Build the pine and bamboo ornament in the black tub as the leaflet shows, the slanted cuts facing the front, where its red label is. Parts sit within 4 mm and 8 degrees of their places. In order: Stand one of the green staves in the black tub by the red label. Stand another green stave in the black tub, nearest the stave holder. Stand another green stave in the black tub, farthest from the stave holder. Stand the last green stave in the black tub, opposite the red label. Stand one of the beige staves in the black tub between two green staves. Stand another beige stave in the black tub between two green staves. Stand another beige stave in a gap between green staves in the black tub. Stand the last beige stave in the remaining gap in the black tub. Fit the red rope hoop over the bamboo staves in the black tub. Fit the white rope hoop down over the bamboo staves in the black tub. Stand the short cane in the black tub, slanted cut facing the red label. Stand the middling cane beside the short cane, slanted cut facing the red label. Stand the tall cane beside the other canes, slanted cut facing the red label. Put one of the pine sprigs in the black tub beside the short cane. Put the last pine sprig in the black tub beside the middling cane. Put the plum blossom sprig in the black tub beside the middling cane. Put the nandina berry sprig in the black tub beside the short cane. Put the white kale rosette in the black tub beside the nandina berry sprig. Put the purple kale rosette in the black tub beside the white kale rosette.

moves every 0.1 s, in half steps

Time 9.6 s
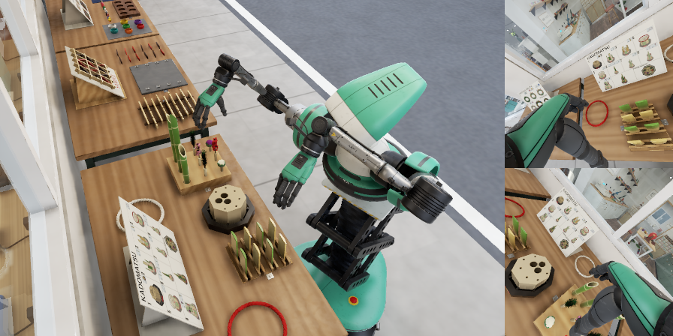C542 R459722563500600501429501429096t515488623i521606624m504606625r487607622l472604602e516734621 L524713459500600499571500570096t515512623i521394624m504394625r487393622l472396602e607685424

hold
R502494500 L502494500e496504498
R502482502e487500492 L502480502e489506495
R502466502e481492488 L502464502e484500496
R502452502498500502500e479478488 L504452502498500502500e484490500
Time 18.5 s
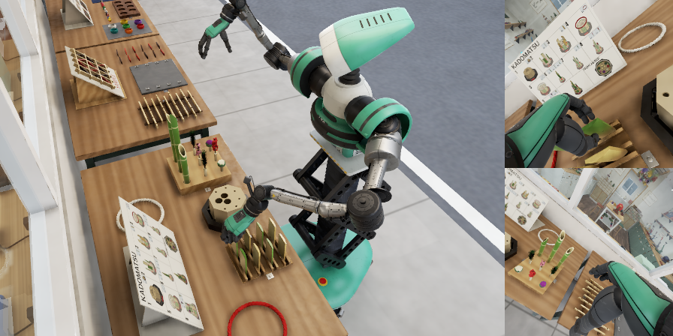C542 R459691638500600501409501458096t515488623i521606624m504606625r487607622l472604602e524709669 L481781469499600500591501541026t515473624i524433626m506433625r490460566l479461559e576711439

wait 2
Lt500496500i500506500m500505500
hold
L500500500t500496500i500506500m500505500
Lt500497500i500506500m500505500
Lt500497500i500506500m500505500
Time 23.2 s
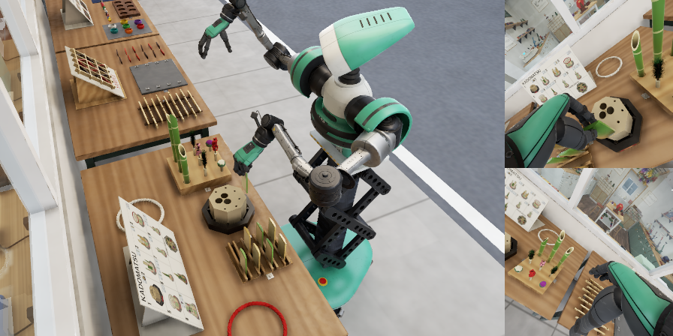C542 R459691638500600501409501458096t515488623i521606624m504606625r487607622l472604602e524709669 L489751524500600503589499546004t515465625i524447626m506445625r490458556l478458551e549703455

L506502533
L502500514
hold
hold
hold
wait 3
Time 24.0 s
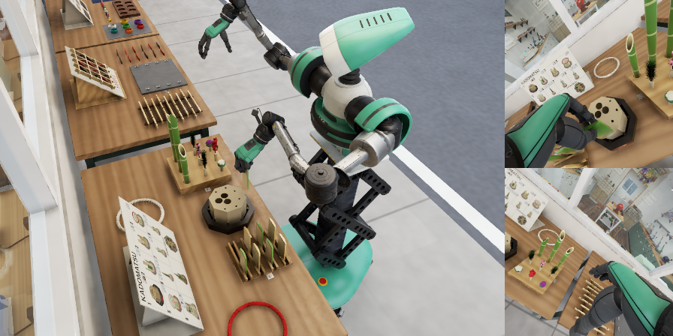C542 R459691638500600501409501458096t515488623i521606624m504606625r487607622l472604602e524709669 L489751527500600503589499546004t515465625i524447626m506445625r490458556l478458551e546704458

L498518498
L498542498502500498500
L498566498
L498578498
L498576498e506528505
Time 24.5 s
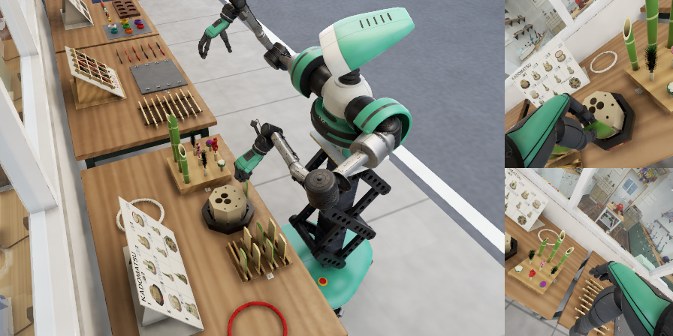C542 R459691638500600501409501458096t515488623i521606624m504606625r487607622l472604602e524709669 L489765526501600504589497546004t515465625i524447626m506445625r490458556l478458551e548709458

L496564500
L494546497t504481493i497511496m500508496r500499499
L494534497
L496528498
L500528500
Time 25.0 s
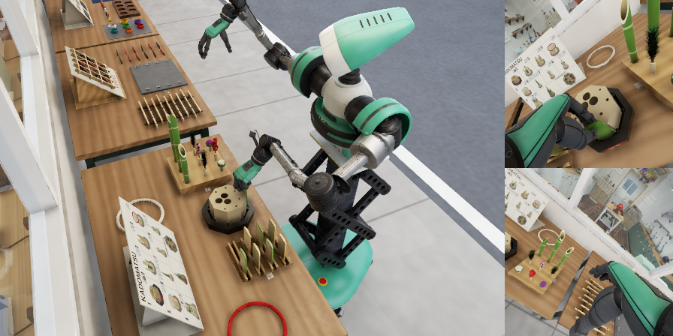C542 R459691638500600501409501458096t515488623i521606624m504606625r487607622l472604602e524709669 L488776526501600504589497546004t515465625i524447626m506446625r490457556l478458551e548714460

L502528500
L500524500
L500512500
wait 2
Lt501490497i499506498m500504498
Lt499500500i500501500m500501500
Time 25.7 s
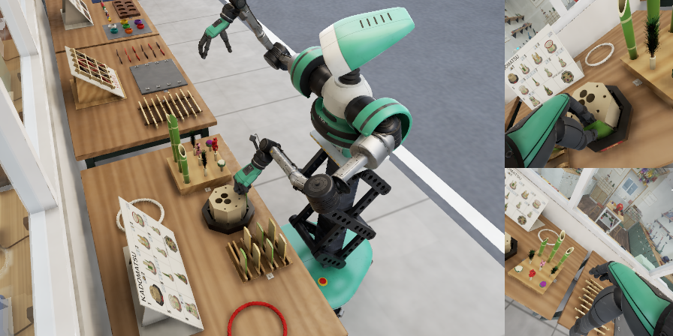C542 R459691638500600501409501458096t515488623i521606624m504606625r487607622l472604602e524709669 L488780526500600504589498546004t515465625i524447626m507445625r490457556l478458551e549716460

Lt500501500i500499500m500499500
Lt500501500i499498500m500498500
Lt501501500i500497500m500497500
Lt501502500i500497500m500497500
Lt500505499i501487500m500494500r500501504l500501503
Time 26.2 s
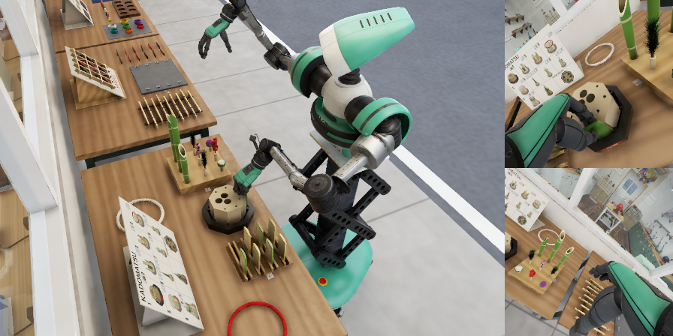C542 R459691638500600501409501458096t515488623i521606624m504606625r487607622l472604602e524709669 L488780526500600504589498546010t516468625i524444626m507442625r490457556l478458551e549716460

Lt500503499i500487499
Lt499500500i500491498r500502507l501502506
Li500499499
L500500500i500503500r500499503l500500503
Li500504501r500500502l500500502
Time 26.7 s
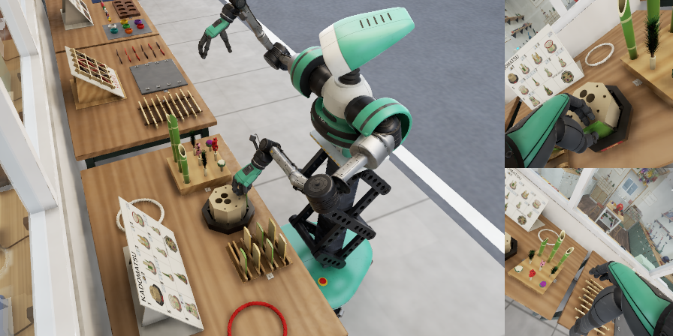C542 R459691638500600501409501458096t515488623i521606624m504606625r487607622l472604602e524709669 L488780526500600504589498546019t515470625i524434625m507438625r490459563l478460557e549716460

Lm499499500r500500502
hold
Lr500501501l501500501
L500490500t500504499i500496499m500495500
L500472500m500494500e496482496
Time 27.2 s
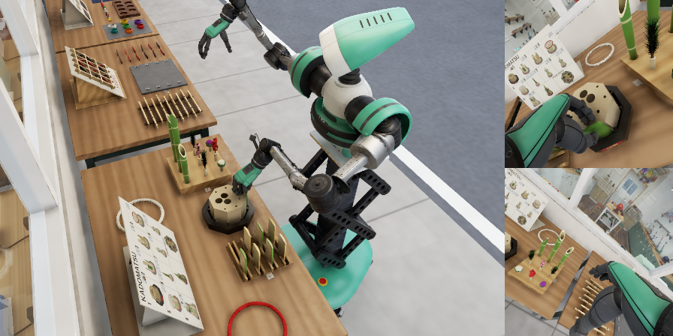C542 R459691638500600501409501458096t515488623i521606624m504606625r487607622l472604602e524709669 L488778526500600504589498546022t515471624i524435625m506434625r490460566l479461559e549716460

L501454490t500503500i500497500m500496500
L501442472500502500500m500499500
L502452444498502500500
L502472416m500501500
L502492398498502500500e561476439
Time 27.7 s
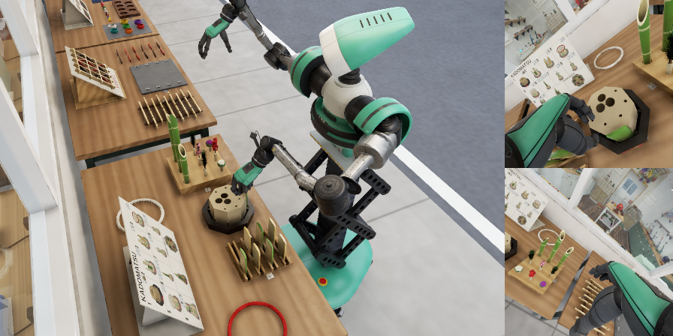C542 R459691638500600501409501458096t515488623i521606624m504606625r487607622l472604602e524709669 L488768513500600503589498545026t514473625i524433625m506432625r490460566l479461559e554710452

L502498392e567476441
L502498392498502500500e568478447
L502498394498502500500e570482454
L500498393498502502500e569482462
L500496391498502502500e568482467
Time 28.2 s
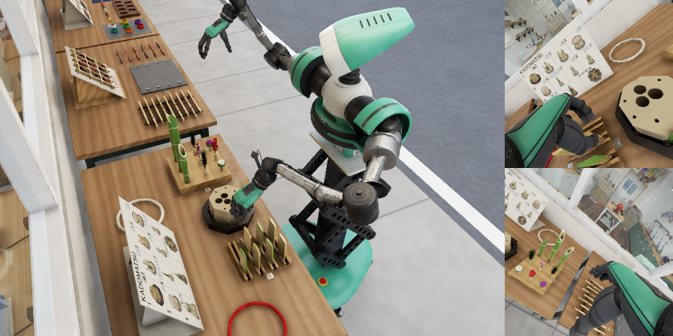C542 R459690638500600501409501458096t515488623i521606624m504606625r487607622l472604602e524709669 L488768485500600502590499543026t514473625i524433625m506433625r490460566l479461559e572704439

L502496392e563482473
L502498392498502500500
L502498394
L502498396498502502500
L502510410
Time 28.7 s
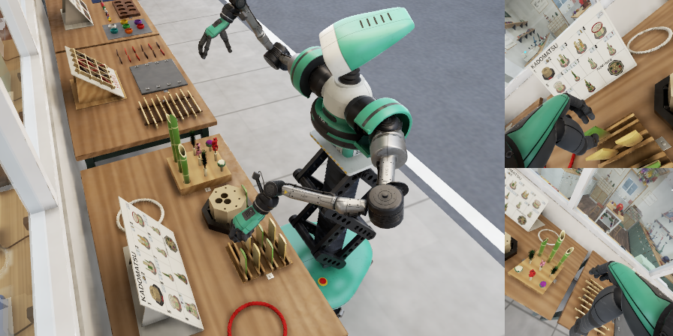C542 R459691638500600501409501458096t515488623i521606624m504606625r487607622l472604602e524709669 L489768458500600500591500542026t514473625i524433625m506433625r490460566l479461559e587701433

L501528434498500500500
L500536462498500500500
L500532484
L500522498
hold
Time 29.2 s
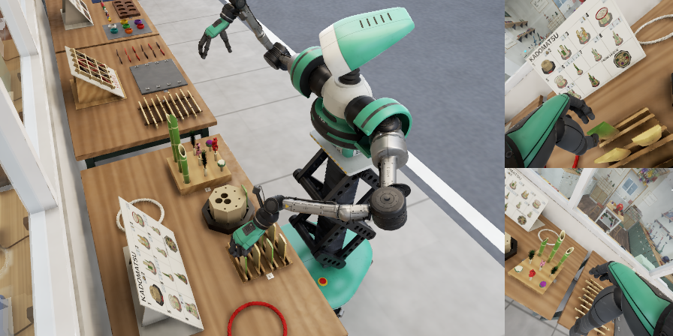C542 R459691638500600501409501458096t515488623i521606624m504606625r487607622l472604602e524709669 L489775451500600499591500541026t514473625i524433625m506433625r490460566l479461559e589703433

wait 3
L500500500
hold
hold
L502514500
L502528502e494504501
L502532502
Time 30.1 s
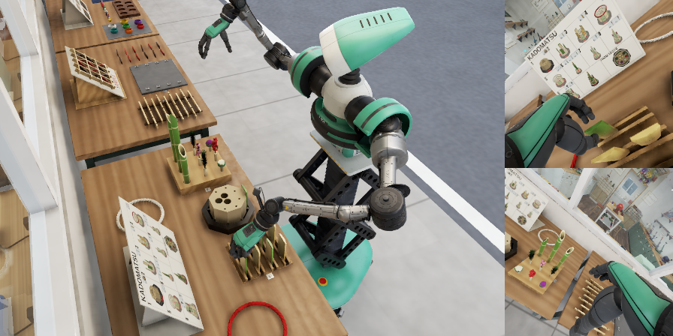C542 R459691638500600501409501458096t515488623i521606624m504606625r487607622l472604602e524709669 L489778451500600499591500542026t514473625i524433625m506433625r490460566l479461559e589704433

L500522500
L500512498
hold
L500500500
hold
Lt501496500i500503500m500502500
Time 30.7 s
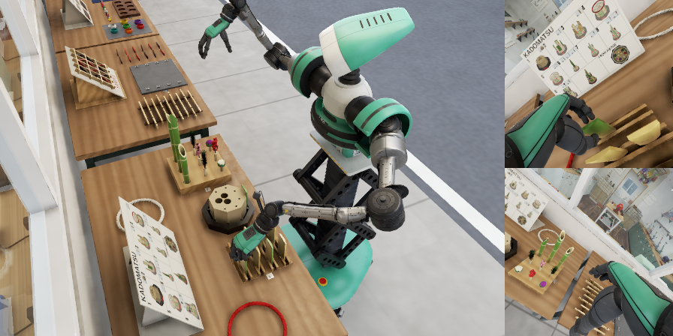C542 R459690638500600501409501458096t515488623i521606624m504606625r487607622l472604602e524709669 L489781451500600499591500542025t515473625i524433625m506433625r490460566l479461559e588705434

Lt501494500i500505500m500504500
Lt500494500i500505500m500504500
Lt500495500i500505500m500505500
Lt500495500i500505500m500505500
Lt500495500i500505500m500505500
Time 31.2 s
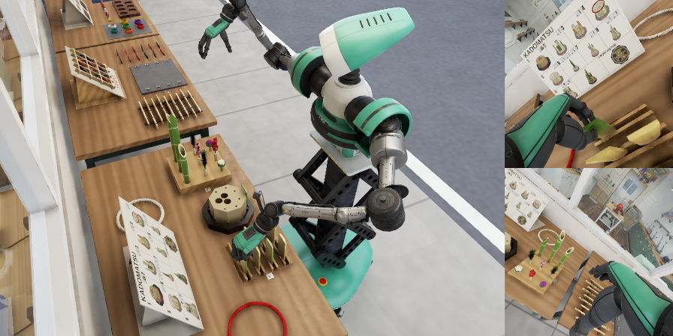C542 R459691638500600501409501458096t515488623i521606624m504606625r487607622l472604602e524709669 L489781451500600499591500541009t515465625i524441626m506440625r490460566l479461559e588705434

Lt500495500i500506500m500505500
Lt500498500i500504500m500505500
Lt500495498i499502499m500501499
Lt501488496i499504498m500503498r500499498l500500499
Lt502482493i498507497m500505497r500500497l500500497
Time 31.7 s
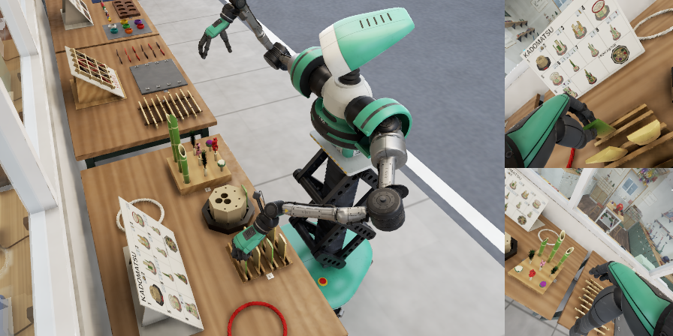C542 R459691638500600501409501458096t515488623i521606624m504606625r487607622l472604602e524709669 L489781451500600499591500541005t515463625i524443626m506442625r490460565l479461559e588705434

Lt502482493i498509496m500508496r500500497
Lr500500497l501500497
Lr500500497
Lr500500497l501499498
Lr500500497l500500498
hold
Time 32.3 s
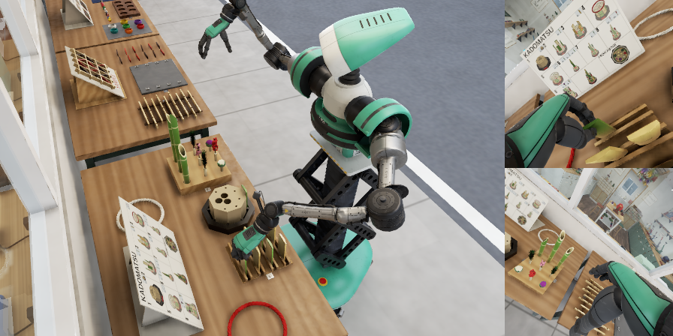C542 R459691638500600501409501458096t515488623i521606624m504606625r487607622l472604602e524709669 L489781451500600499591500541004t515462624i524443625m507442625r490460560l479460554e588705434

L500496500r500499497l500500498
L500482500
L500462500
L502438500r500499499l500499499
L502422500
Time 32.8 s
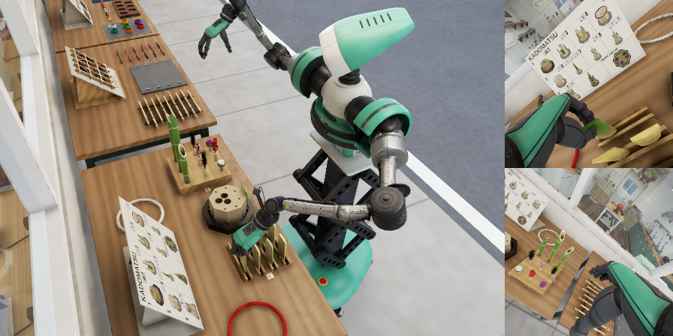C542 R459691637500600501409501458096t515488623i521606624m504606625r487607622l472604602e524709669 L489774451500600499591501542004t515462624i524443625m507442625r490459557l479460552e589702433

L500410500
L500404500r499498499l500499499e511464495
L500412500
L500426500
L500450500
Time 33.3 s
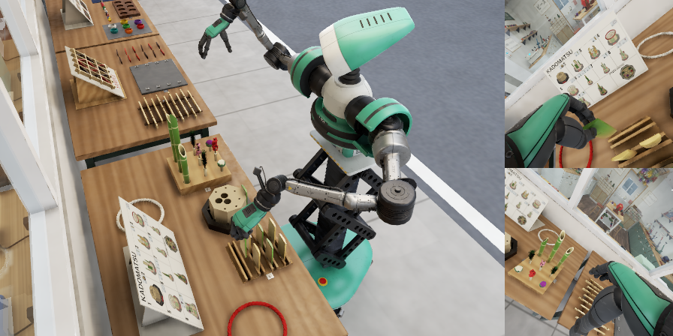C542 R459691638500600501409501458096t515488623i521606624m504606625r487607622l472604602e524709669 L489752451500600499591501542004t515462624i524443625m507442625r490457556l478458551e592695432

L500468500
L502486500
L500494500
hold
hold
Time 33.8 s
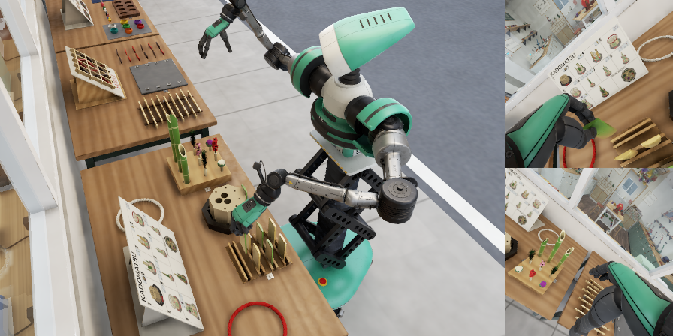C542 R459691638500600501409501458096t515488623i521606624m504606625r487607622l472604602e524709669 L489748451500600499591500542004t515462624i524443625m507442625r490457556l478458551e592694432

L498500516500514500500
L494502536500530500500
L489502559500550500500
L487504575500566502500
L486504585502576502500e479500504
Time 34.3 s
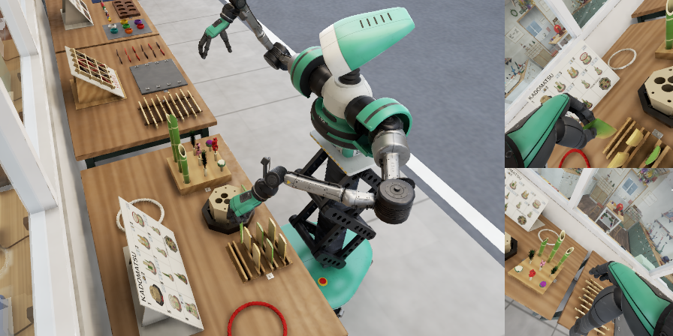C542 R459690638500600501409501458096t515488623i521606624m504606625r487607622l472604602e524709669 L487749464500600499600500504004t515462624i524443625m507442625r490457556l478458551e591695432

L486504589502580502500e467498506
L484502591502580502500
L484506591502580502500
L484506591502580502500
L484504589502580502500
